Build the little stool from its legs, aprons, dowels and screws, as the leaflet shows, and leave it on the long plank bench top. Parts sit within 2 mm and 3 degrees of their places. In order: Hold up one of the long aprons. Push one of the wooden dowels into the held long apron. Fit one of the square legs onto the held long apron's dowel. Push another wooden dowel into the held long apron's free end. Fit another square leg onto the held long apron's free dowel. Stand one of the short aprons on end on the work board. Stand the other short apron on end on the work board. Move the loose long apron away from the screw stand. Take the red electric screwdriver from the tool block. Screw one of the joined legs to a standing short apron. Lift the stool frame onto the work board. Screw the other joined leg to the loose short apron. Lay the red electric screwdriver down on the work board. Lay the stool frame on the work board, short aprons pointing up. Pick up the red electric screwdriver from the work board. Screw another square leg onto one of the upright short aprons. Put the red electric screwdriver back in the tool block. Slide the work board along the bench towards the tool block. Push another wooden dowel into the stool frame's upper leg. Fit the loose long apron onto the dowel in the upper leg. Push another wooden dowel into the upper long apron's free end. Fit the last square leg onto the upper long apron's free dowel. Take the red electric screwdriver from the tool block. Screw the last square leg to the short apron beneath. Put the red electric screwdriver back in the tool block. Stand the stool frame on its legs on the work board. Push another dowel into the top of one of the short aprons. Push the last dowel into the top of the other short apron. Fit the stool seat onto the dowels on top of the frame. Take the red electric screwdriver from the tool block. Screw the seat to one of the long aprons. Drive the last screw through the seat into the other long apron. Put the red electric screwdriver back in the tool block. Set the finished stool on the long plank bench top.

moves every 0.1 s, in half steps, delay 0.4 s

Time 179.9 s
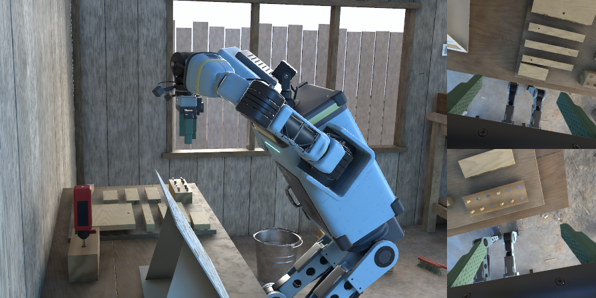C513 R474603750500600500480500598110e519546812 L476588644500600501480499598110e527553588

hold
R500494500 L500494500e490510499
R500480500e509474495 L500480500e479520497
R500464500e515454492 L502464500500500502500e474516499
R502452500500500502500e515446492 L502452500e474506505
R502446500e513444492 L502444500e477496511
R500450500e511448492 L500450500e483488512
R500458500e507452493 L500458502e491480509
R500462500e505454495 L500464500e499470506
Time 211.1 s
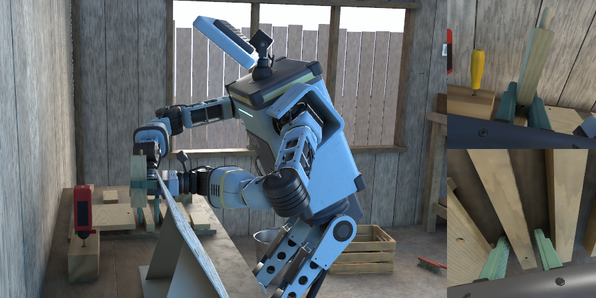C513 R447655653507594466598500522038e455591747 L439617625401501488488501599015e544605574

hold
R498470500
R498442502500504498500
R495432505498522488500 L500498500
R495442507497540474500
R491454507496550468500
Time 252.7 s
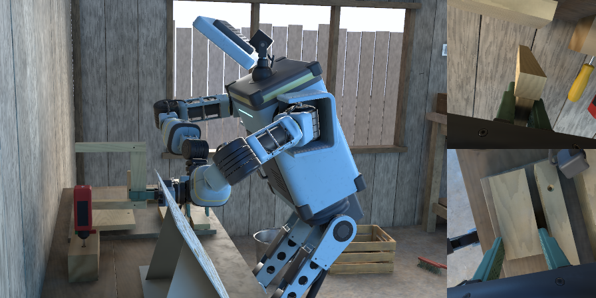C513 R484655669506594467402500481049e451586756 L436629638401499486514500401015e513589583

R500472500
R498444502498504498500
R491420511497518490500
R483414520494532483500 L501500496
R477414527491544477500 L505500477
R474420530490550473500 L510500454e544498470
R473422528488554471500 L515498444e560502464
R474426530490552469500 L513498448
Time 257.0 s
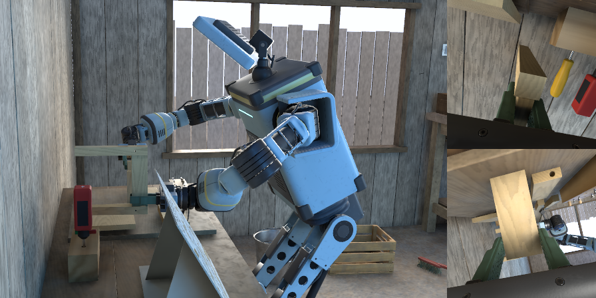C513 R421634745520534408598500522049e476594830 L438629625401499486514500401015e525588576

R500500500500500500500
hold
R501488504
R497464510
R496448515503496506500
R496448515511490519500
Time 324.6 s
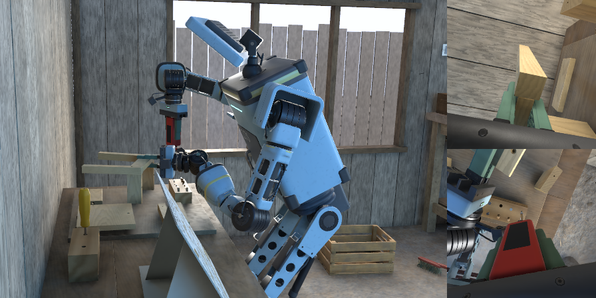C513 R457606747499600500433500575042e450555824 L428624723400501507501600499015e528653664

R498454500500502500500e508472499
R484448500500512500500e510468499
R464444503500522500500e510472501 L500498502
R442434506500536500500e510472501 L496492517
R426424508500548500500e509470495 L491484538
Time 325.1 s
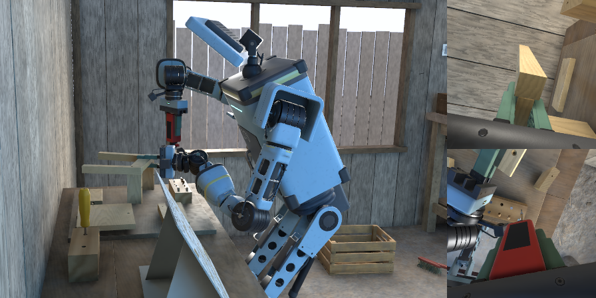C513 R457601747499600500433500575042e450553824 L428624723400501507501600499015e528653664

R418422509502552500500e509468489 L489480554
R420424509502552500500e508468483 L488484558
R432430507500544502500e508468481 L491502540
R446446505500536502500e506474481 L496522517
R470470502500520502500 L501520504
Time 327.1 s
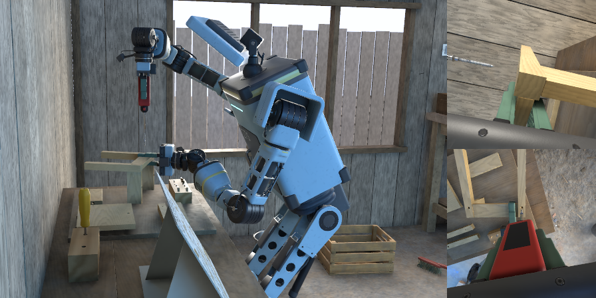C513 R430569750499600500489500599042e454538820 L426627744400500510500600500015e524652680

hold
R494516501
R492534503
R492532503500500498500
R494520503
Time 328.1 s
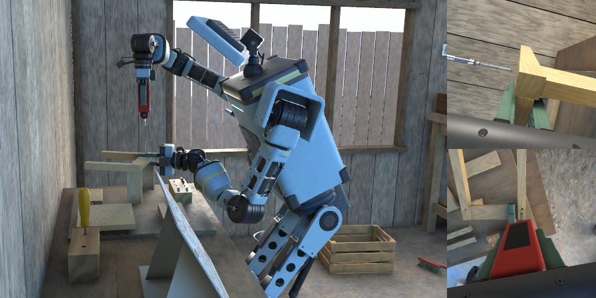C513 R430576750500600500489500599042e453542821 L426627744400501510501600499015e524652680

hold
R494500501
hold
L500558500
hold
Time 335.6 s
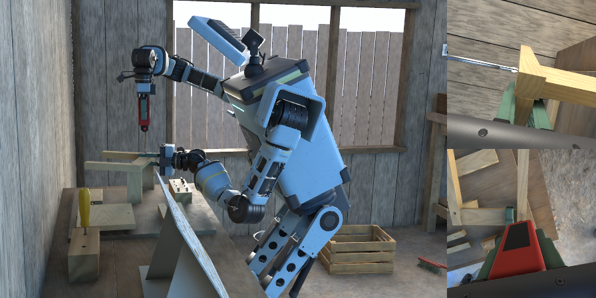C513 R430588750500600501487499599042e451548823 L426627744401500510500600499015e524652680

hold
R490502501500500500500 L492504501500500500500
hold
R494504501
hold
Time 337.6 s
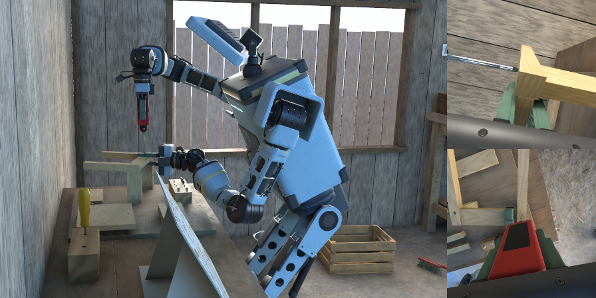C513 R429588750499600501487499599042e451548823 L425627744401501511501600500015e524652680

L490506409500502498500
L489502403
L490500409500502500500
L492502424e507490429
L494500454
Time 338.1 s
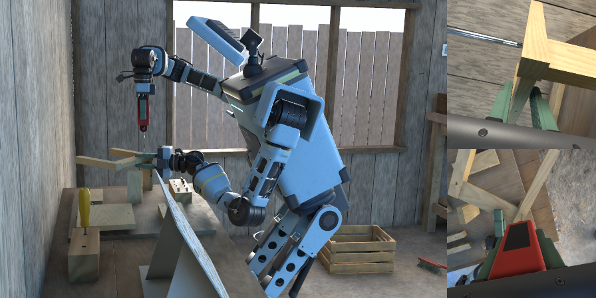C513 R429588750499600500487500599042e451548823 L425627734401501511501600500026e525652674

hold
L498502498
L500502502500500500474
hold
hold
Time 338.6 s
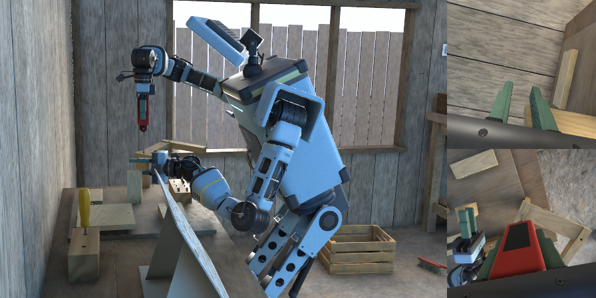C513 R429588751499600502486498599042e451548823 L423627715401501512501600500026e527651655

hold
hold
hold
hold
hold
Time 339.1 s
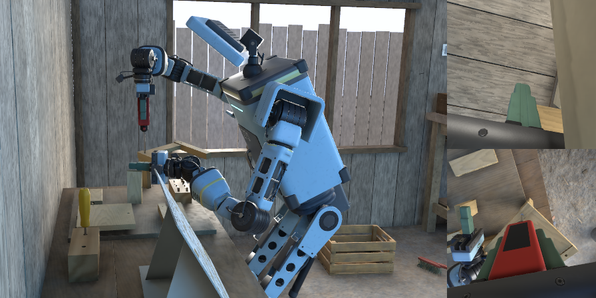C513 R429588751500600502485498599042e451548822 L423627715401501513501600500000e527650655

hold
hold
hold
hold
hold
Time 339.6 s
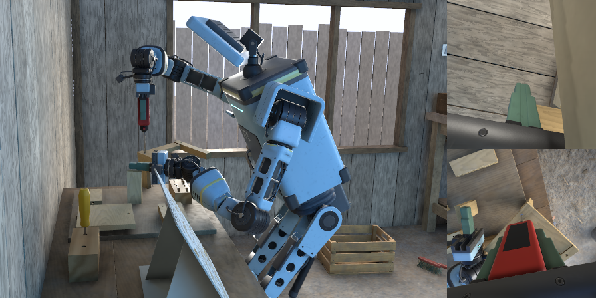C513 R429588751500600502486498599042e451548822 L423627715401501513501600500000e527650655

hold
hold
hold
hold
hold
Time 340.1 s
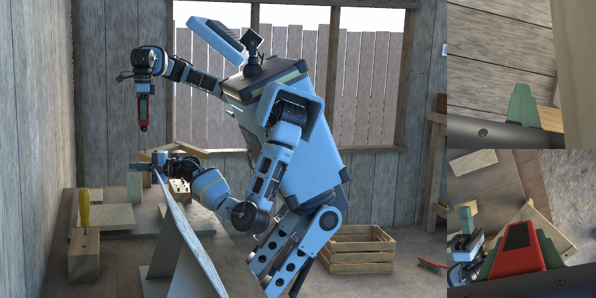C513 R429588751500600502485498599042e451548822 L423627715401501513501600500000e527650655

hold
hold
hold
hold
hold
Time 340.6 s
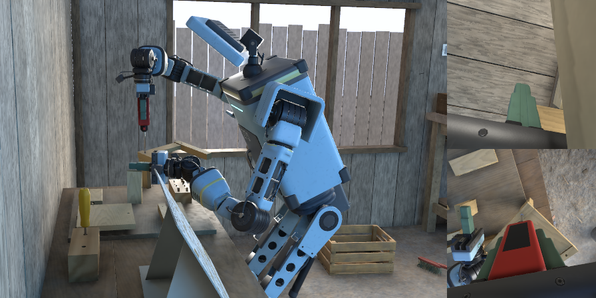C513 R429588751500600502486498599042e451548822 L423627715401501513501600500000e527650655

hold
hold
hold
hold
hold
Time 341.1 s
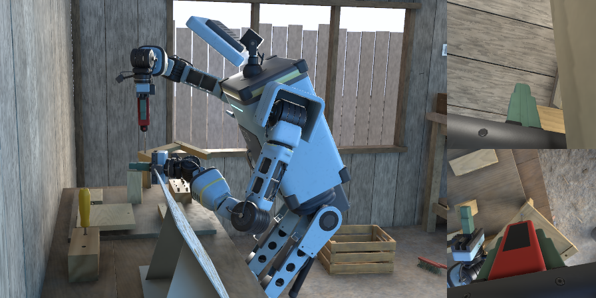C513 R429588751500600502486498599042e451548822 L423627715401501513501600500000e527650655

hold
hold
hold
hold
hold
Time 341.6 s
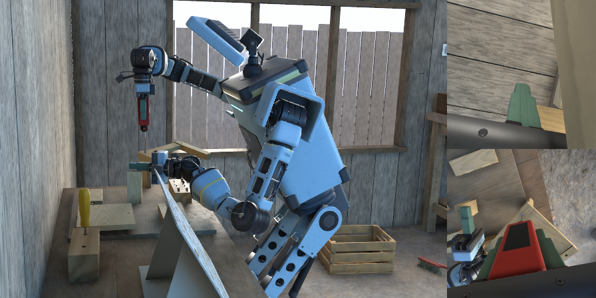C513 R429588751500600502485498599042e451548822 L423627715401501513501600500000e527650655

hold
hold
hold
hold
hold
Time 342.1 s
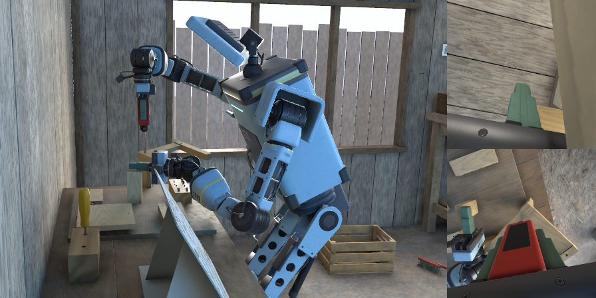C513 R429588750500600502486498599042e451548822 L423627715401501513501600500000e527650655

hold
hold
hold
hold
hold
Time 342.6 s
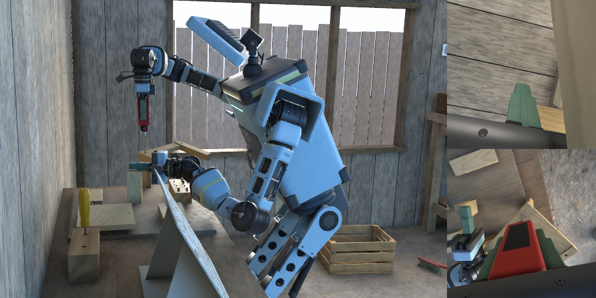C513 R429588751500600502485498599042e451548822 L423627715401501513501600500000e527650655

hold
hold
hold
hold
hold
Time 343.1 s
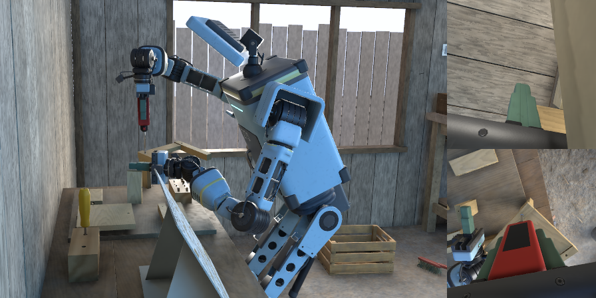C513 R429588751500600502486498599042e451548822 L423627715401501513501600500000e527650655

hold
L496502499
L494502497
L491502493
L493500493
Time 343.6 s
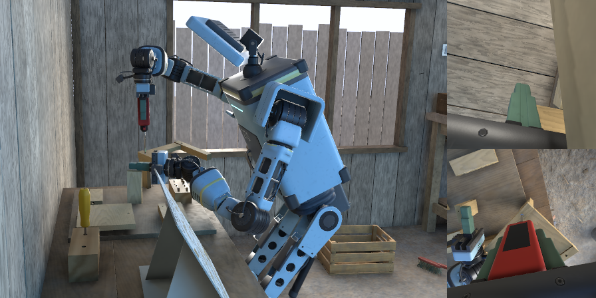C513 R429588751500600502486498599042e451548822 L423627715401501513501600500000e527650655

L496500497
hold
hold
hold
hold
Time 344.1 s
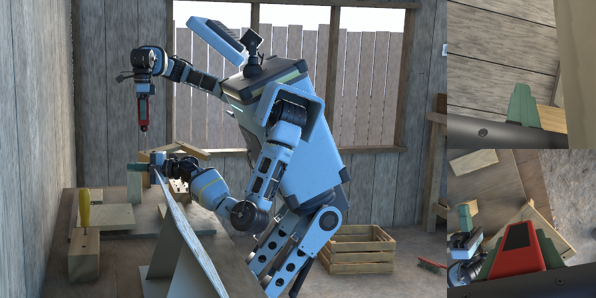C513 R429588750500600501486499599042e451548822 L421627714401501512501600500000e526650654

R496520501
R496524499
R496528499
R496532499
hold
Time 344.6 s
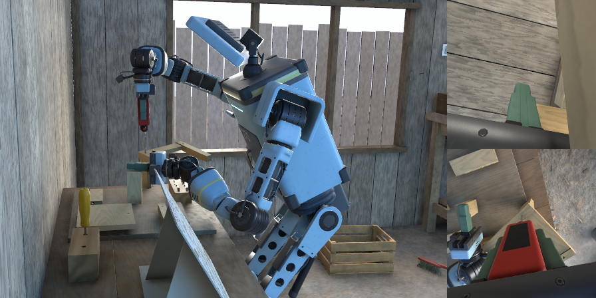C513 R429588751500600501485499599042e451549822 L421627714401501512501600500000e526650654

R494532501
hold
hold
hold
hold
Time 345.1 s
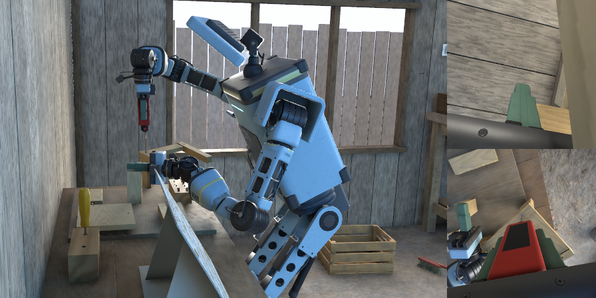C513 R430588750500600502485498599042e451549822 L421627714401501513500600500000e526650654

hold
hold
hold
hold
R494532501 L498502500
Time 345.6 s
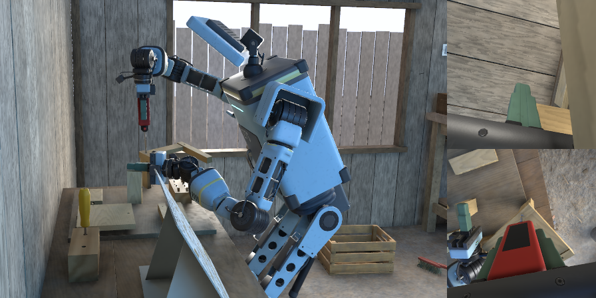C513 R430588750501600502485498599042e451549822 L421627714401501513501600500000e526650654

hold
L492500489
L489496477
L493474477
L502448484
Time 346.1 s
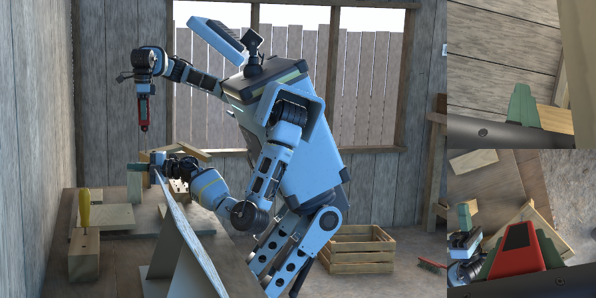C513 R430588750500600501485499599042e451549822 L421627714401501513500600500000e526650654

L508428487
L512426480499500496540
L510456450501506490540
L509496412500510484540
L508522390501514478527
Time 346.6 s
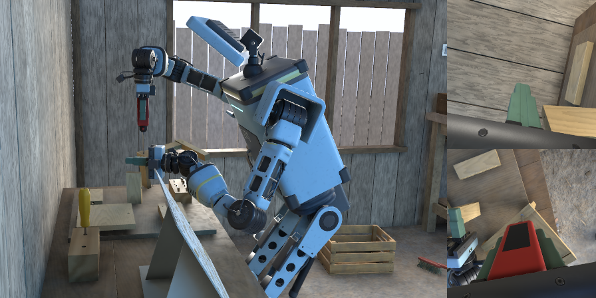C513 R429589750497600499487500599042e451549823 L421619710401501512500600500000e524648650

L507532386501514476500
L510538392502518469500e547400369
L513540401501520462500
L515532427500520456500
L519526463502522451500
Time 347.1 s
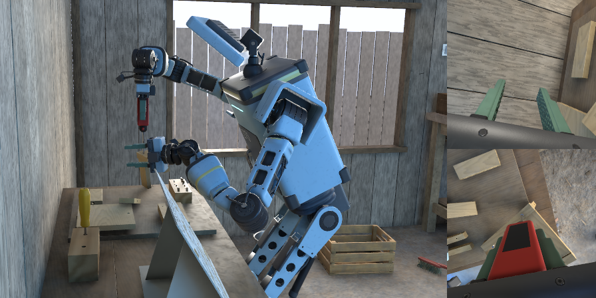C513 R429589750498600500487500599042e451549823 L424614690403513520514599500047e524638630

L521522489501522447500e479408460
L525518509501524443500
L527514523500524441500
L530512530500524439500
L533510534498524440500
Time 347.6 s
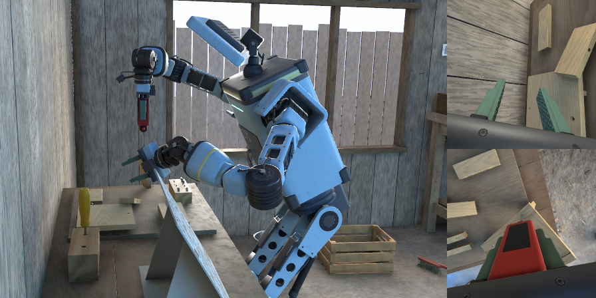C513 R429589750498600500487500599042e451549823 L429622671420547537549587496047e532610603

R498530502501500496500 L535506534496522440500
L537506535494520440500
L537504535492516439500
L539504539488512439500e426480548
L542500541486510439500e430472550
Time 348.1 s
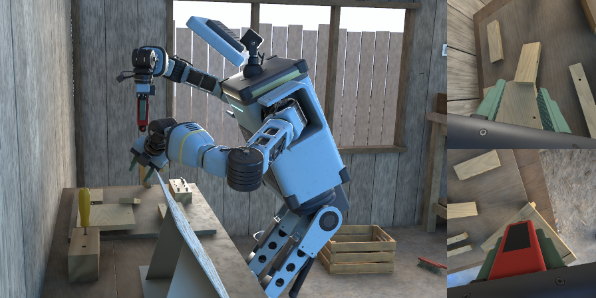C513 R429588750497600500487500599042e451549823 L437624677463579549584551481047e519598603

L547500548482504442500e433476555
L552500556477496445500
L555500567474482453500
L556500575473466467500
L550500576476452485500
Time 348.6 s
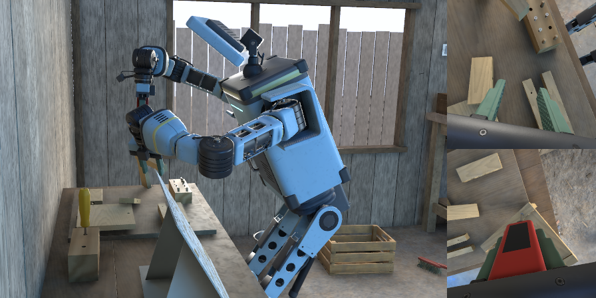C513 R428589750495600499487501599042e451549823 L450625689522588542594492468047e496592618

L539500569482444502500
L530502561490442513500
R507530505 L521502552497442523500
L509500549499444526500
L491496552501444526500
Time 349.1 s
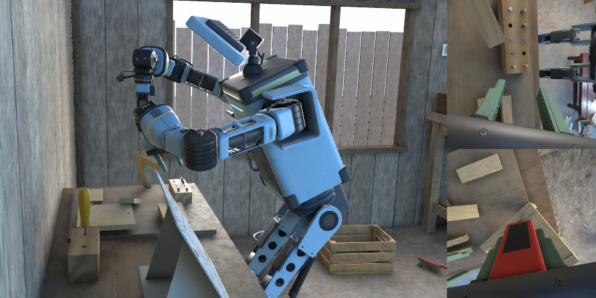C513 R428589750495600499487501599042e451549823 L463624706534588532593464499047e488591626

L461488558503450524500
L426478562503462520500
L413476556502476514500
L423480543501486510500
L449488527501492506500
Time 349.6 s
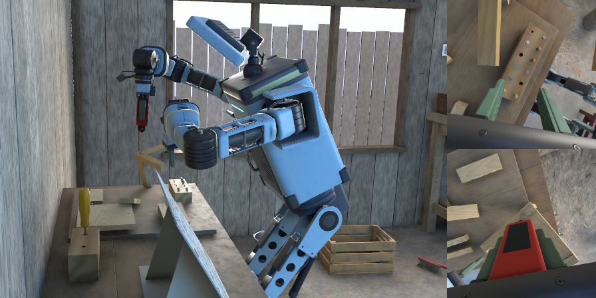C513 R428589750495600499487501599042e451549824 L466624720496593538586484548047e488590626

L477494511
hold
hold
L498502500
hold
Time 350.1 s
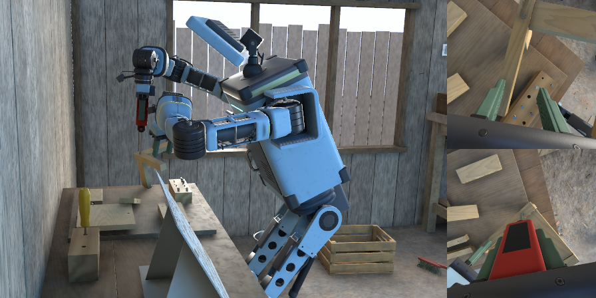C513 R428589750495600499487500599042e451549824 L449619732480591536578492563047e480586639

hold
L496504503
hold
L498502500
hold
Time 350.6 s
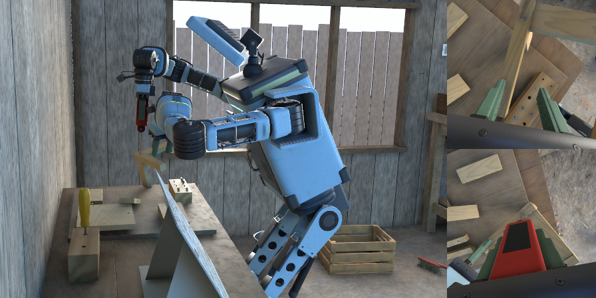C513 R428589750494600499487501599042e451549824 L448619732480591537578492563047e479586639

hold
L485496496505504491500
L470492490508506481500
L462492487507508477500
L467496492507508479500
L478514503504504487500
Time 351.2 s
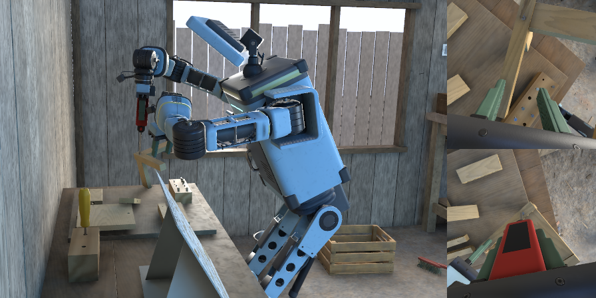C513 R428589750494600499487501599042e451549824 L448619732480591537578492563047e479587639

L490532513
L496542519
L497542521500500500500
L497542521
L498538518
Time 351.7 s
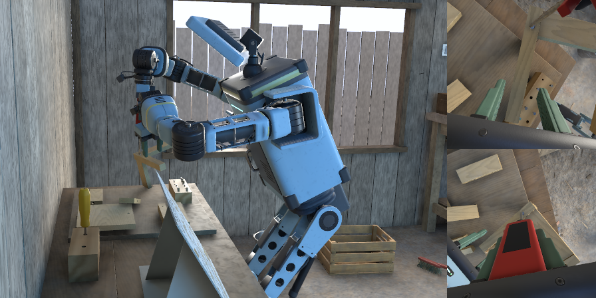C513 R428589750494600499487501599042e451549824 L441620730498590543578475557047e479589642

L497524510
hold
hold
L500500500500500500462
hold
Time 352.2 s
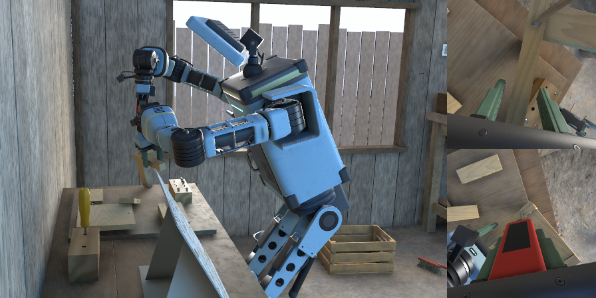C513 R428589750494600499487501599042e451549824 L440629735498590543578475557047e478594645

hold
L498502500
hold
hold
hold
